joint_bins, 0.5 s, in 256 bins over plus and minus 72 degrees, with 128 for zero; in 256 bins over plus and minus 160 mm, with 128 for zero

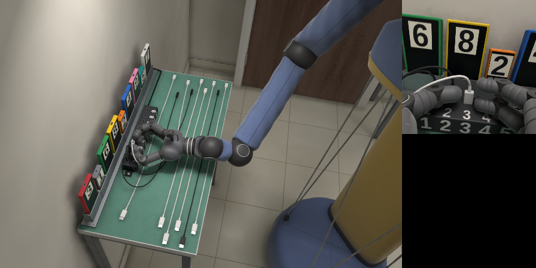R joints 1 26 -37 90 65 -23 109, 752 -432 858, 82 -56 -15, -56 -83 6, 19, tips 0 -22 158, 15 20 160, -15 19 160. Torso joints 929. Base. Camera 896 324 1889, -28 -54 -79, -91 41 4

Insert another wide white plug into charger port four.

121 133 129 141 124 125 126 30 128 130 128 128 128 128 128 128 128 128 128 128 128
